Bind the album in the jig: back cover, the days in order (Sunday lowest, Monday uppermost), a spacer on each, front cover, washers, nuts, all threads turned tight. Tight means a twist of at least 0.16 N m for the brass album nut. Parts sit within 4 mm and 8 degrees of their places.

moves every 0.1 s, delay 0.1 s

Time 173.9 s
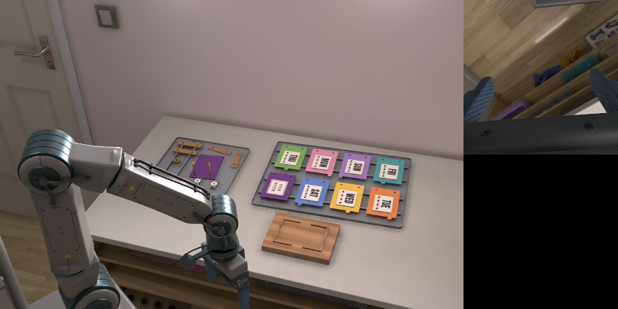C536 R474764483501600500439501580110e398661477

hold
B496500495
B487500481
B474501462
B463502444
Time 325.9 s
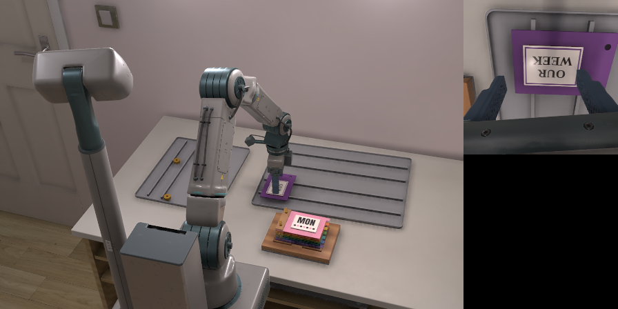C536 R510808632500600499522501597081e475686579

R501505507
hold
hold
hold
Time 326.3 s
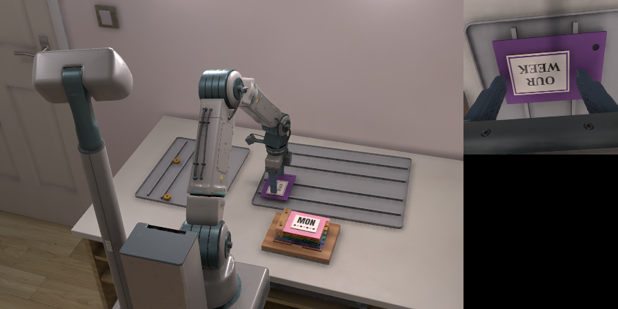C536 R510810635500600500530500595081e474689583

hold
R500505500
R500509500
R500510500
R500508500
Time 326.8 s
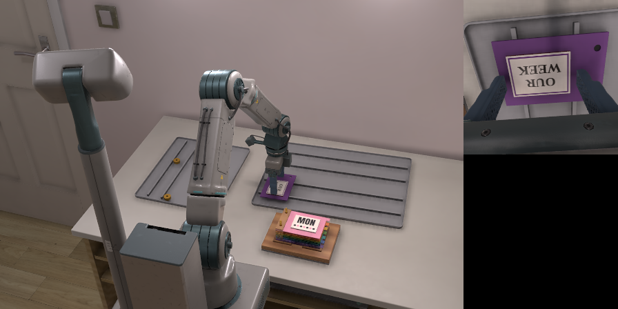C536 R510812635500600500530500595081e474690584

R500505499500501500500
R500503500
hold
hold
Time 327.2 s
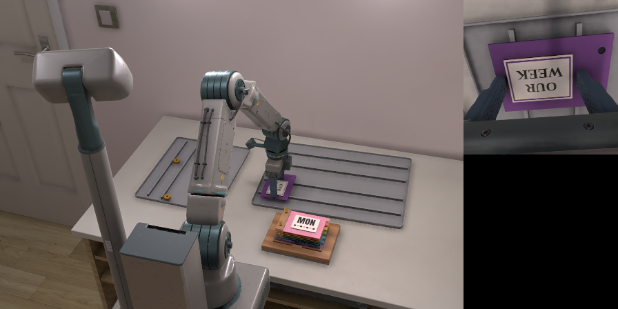C536 R510814635500600500531500595081e474691585

R500500500500500500490
hold
hold
hold
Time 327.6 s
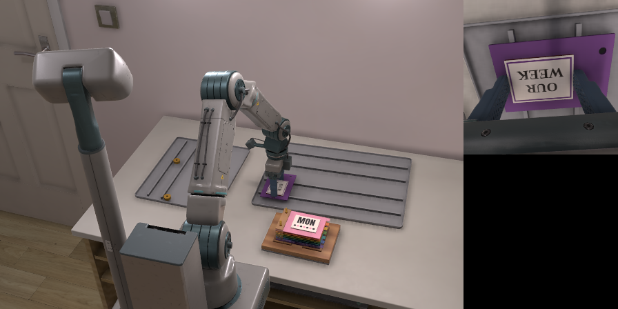C536 R510814635500600500531500595073e474692585

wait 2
R500490499
R501479498500499500500
R503468493501494500500
R505464484500488500500
R511461470500478500500
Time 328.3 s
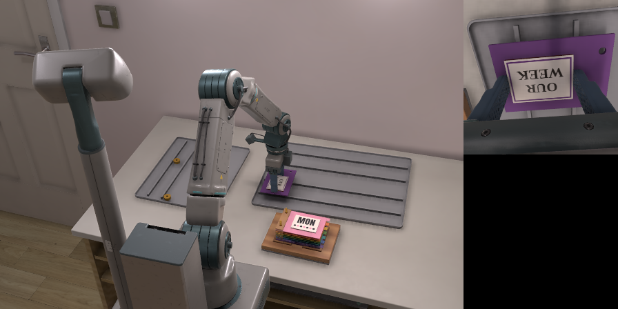C536 R510807634500600500528500596073e474688581

R515462456500469500500
R519468447500461501500
R521476442500458501500
R521486441500456500500
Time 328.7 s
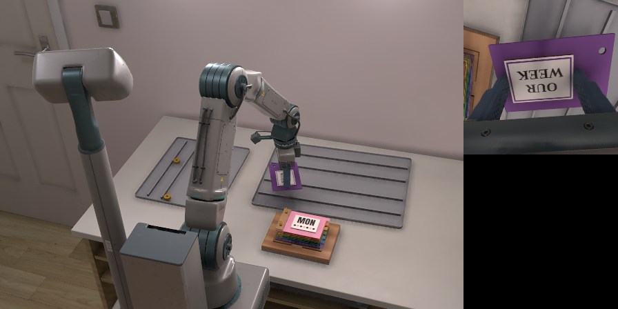C536 R517793619500600501489499599073e477676565

R521494440500456500500
R521500442500456500500
R521503445500458500500
R517505452500464500500
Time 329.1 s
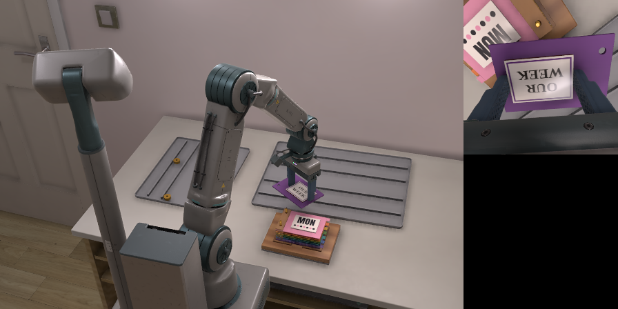C536 R527789595500600501434500575073e482670549

R513506460499470500500
R510506473499479499500
R507505483500486499500
R503502492500493500500
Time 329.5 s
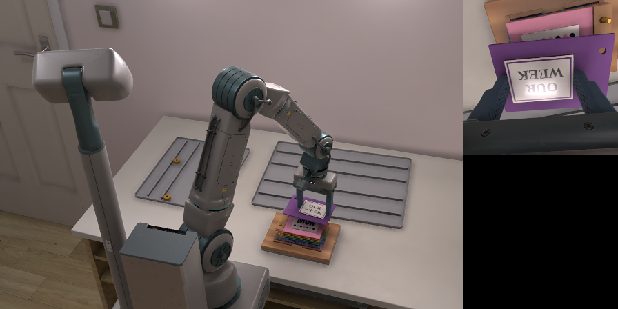C536 R534791579500600500409500541073e486668542

hold
R500500500
hold
hold
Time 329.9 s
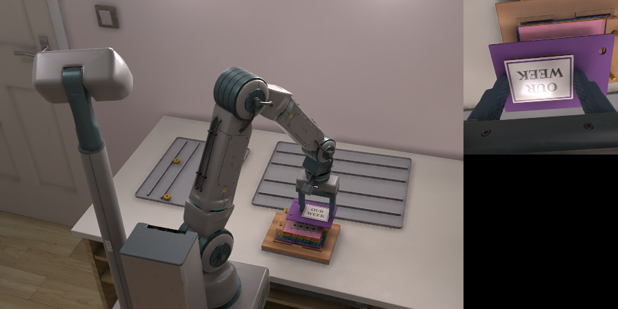C536 R535792577500600500406500535073e487668541

R492502501
R484504501
R481505502
R484504501499501500500
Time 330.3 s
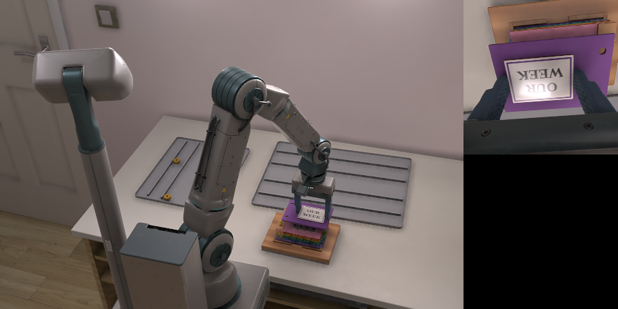C536 R531793577500600500406500535073e486668541

R491504501
R496505500
R500506500
R500507500
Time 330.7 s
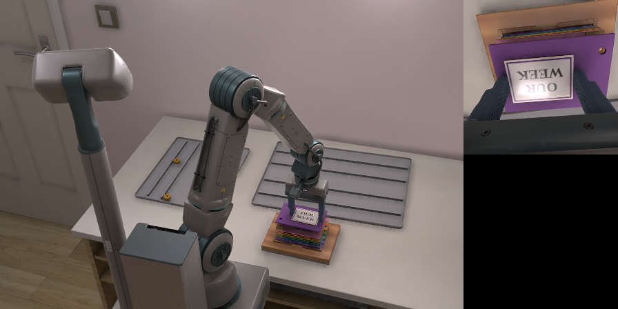C536 R528795577500600499407501536073e484668542

R500508500
R500510500
R500509500
R500507500
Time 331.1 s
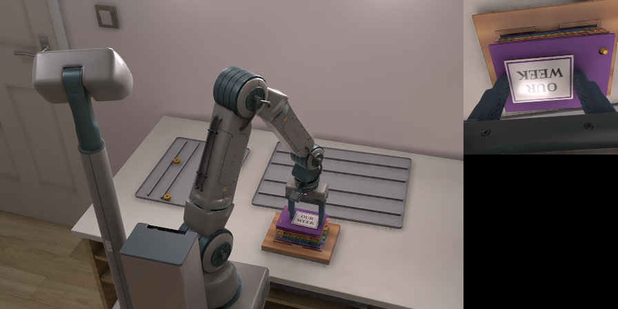C536 R528799577500600499407501536073e486669544

R500504500
hold
hold
R500501500
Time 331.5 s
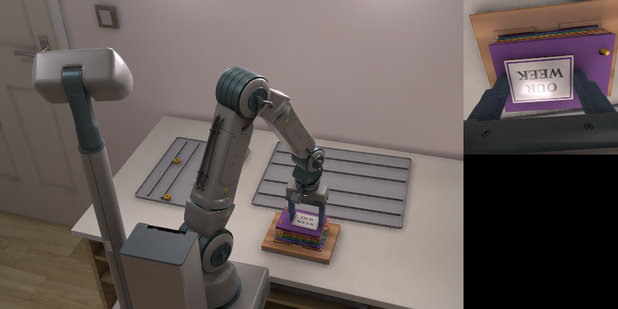C536 R528800577499600500407499536073e488669544

R500499500
R500498500499499498500
R500499501500498499500
R500501500500498499500
R500504500
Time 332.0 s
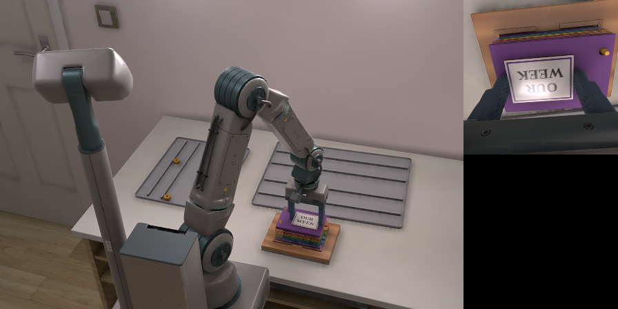C536 R528799578501600500406501535073e487669544

hold
hold
hold
R500500500500500500507
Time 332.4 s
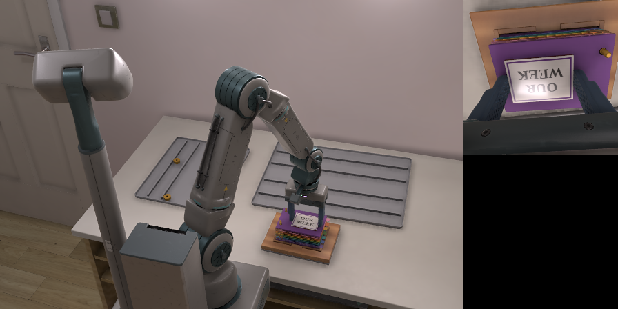C536 R528800578501600500406501534073e487670545

hold
hold
hold
R500495500
R500485500
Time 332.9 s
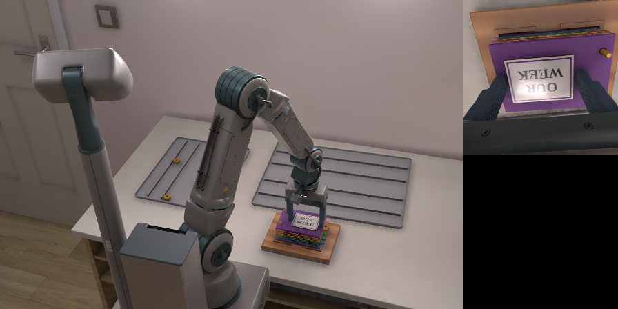C536 R528800578501600499406501534080e487670545

R493477508500499500500
R481475521500496500500
R469482535500493501500
R461491543500491501500
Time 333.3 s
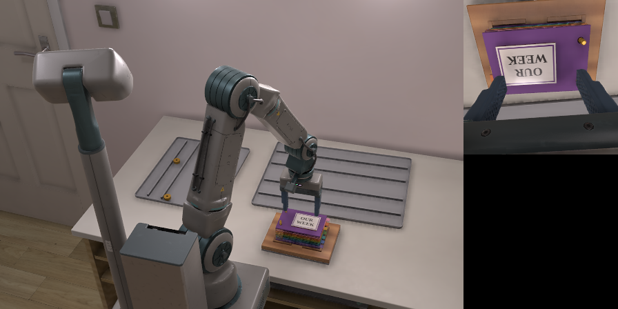C536 R522792583501600500405501531080e482667541

R457498548500491500500
R455500550500491500500
R455503551500490500500
R456506549500490501500
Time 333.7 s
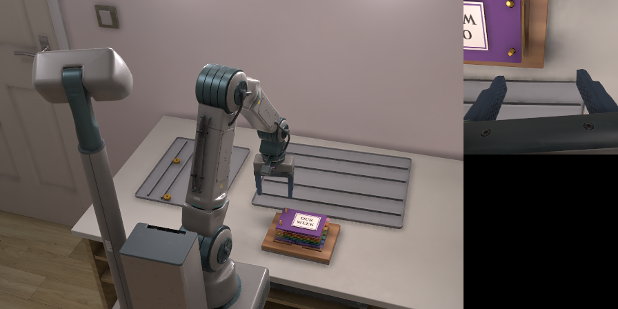C536 R504790601501600500402501519080e476667546

R457511549500491501460
R457516548501491500460
R457520548501491500460
R457522548501491500481
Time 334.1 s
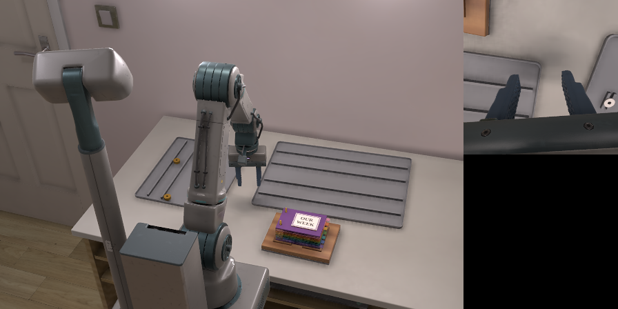C536 R485796619501600500400501505038e473672558

R459523547500491500500
R460524545500491500500
R464522540501492501500
R470521533501493501500
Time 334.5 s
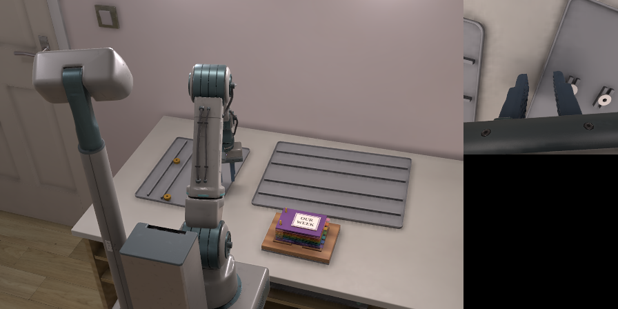C536 R467805637501600499400501493028e468681574

R479517525501495500500
R486513517500497500500
R492507509
hold
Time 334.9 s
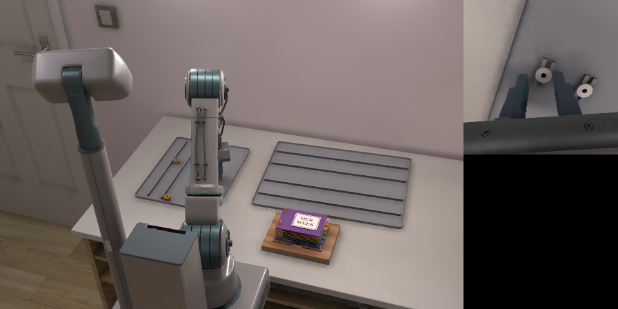C536 R458812645500600499401500487028e464689584

R500500500501500500500
hold
hold
hold
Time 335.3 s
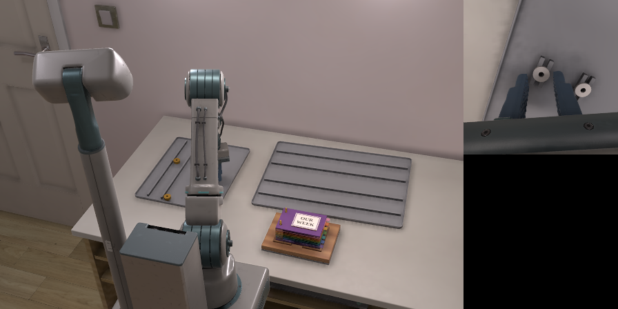C536 R458812645500600500401500487028e463689584

hold
R500504500
R499509500
R499511500
R500509499
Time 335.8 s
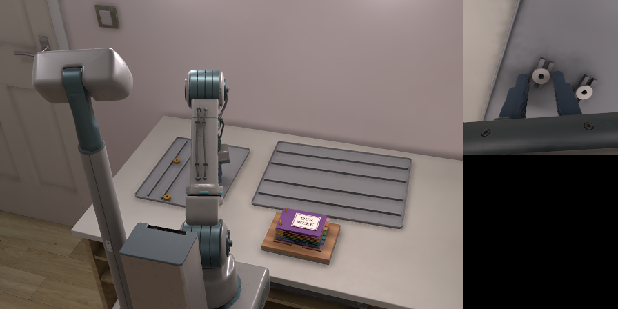C536 R457814645500600500401500487028e463690585

hold
R500502500
hold
R500500500500500500497
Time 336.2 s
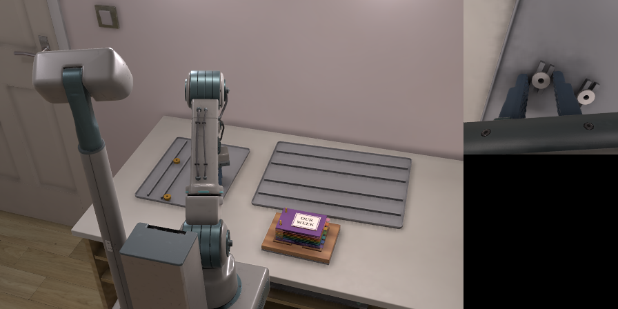C536 R457816645500600500401500487028e463691586

hold
R500499500500500500497
R500500500
R500500500500500500497
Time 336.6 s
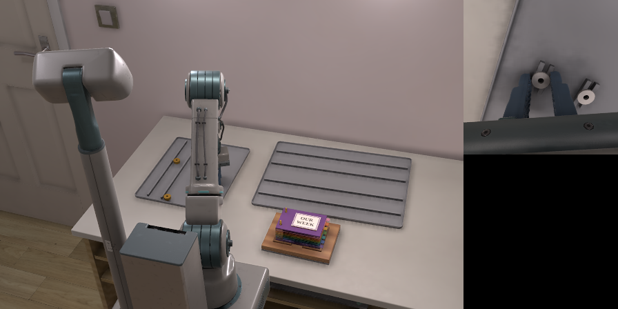C536 R457816645500600500401500487022e463691586

hold
R500500500500500500497
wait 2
R501489499500500500496
R502477498500499500509
R508465490500498500500
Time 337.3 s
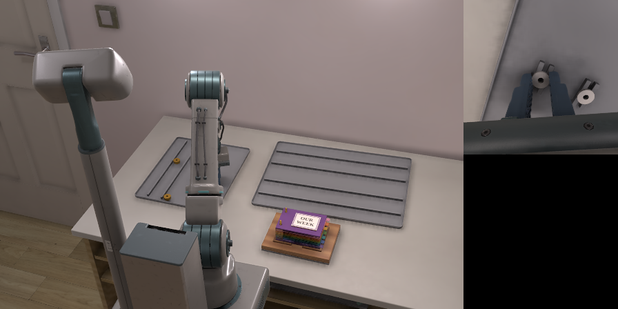C536 R457815645500600500401500487019e463691586

R515463480500497500500
R526462467500496500500
R535464456500494500500
R541470449499493500500
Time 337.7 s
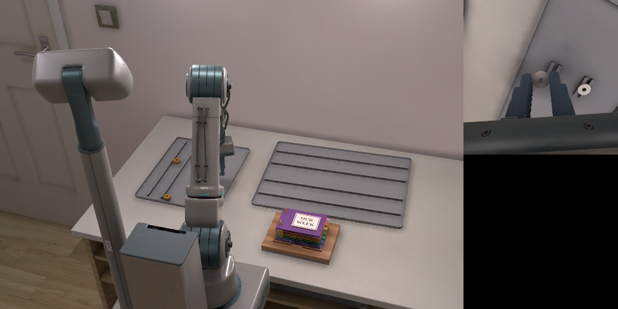C536 R464800639500600501401500483019e467681574

R543477446499492500500
R544487444499492500500
R546495443500492500500
R546501443499492500500
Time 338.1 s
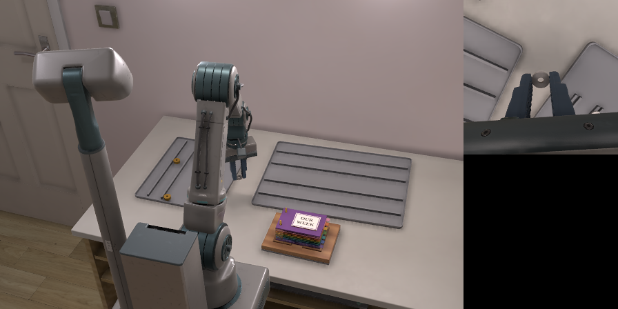C536 R482791619500600501404501472019e473670555

R544503446499492500500
R538505452499493500500
R532506461500495500500
R522506472500496500500
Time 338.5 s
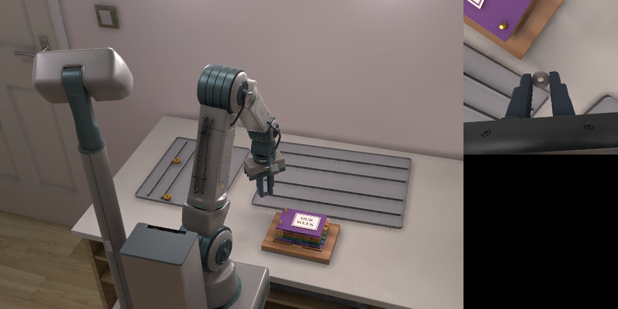C536 R501791598500600500407500462019e477667544

R515505483
R507503491
hold
hold
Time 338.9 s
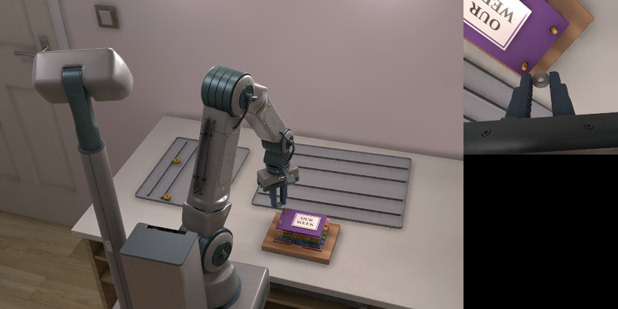C536 R509794590500600500409500459019e480667542

hold
R500499501500499500500
R501500500
R506502500
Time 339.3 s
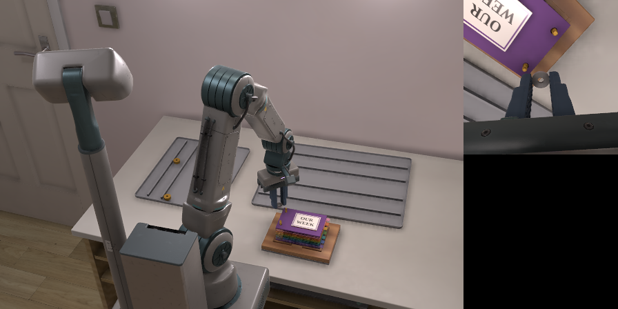C536 R509794590500600500409500459019e480667542

R512504500
R514504500
R511503499
R506503500
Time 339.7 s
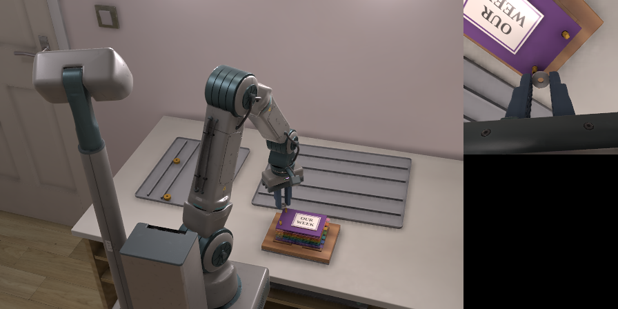C536 R512795591500600500409500458019e482667543

R502505500
R500506500
R500507500
R500509500
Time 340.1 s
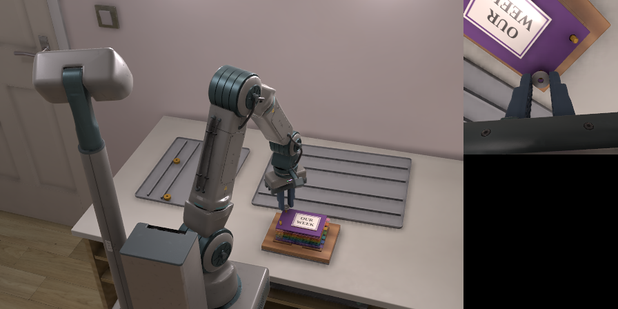C536 R514796590500600500409500458019e484668544

R500512500
R500508500
hold
hold
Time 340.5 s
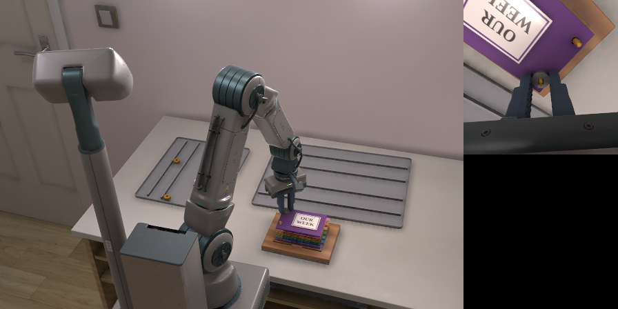C536 R514800590500600500409500458019e486670547

R500500500500500500510
R500500500500500500507
hold
hold
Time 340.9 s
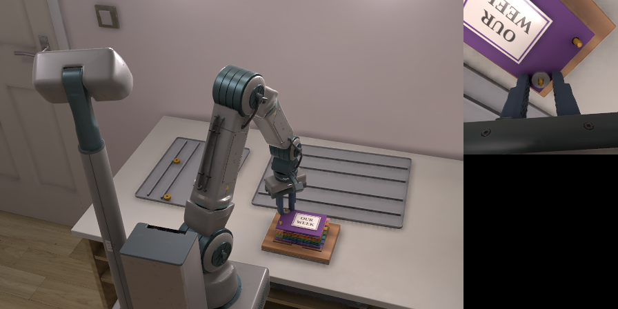C536 R514800590500600500409500458026e486670547

R500498500
R500489501
R497478503
R484475516
R469479530500501500500
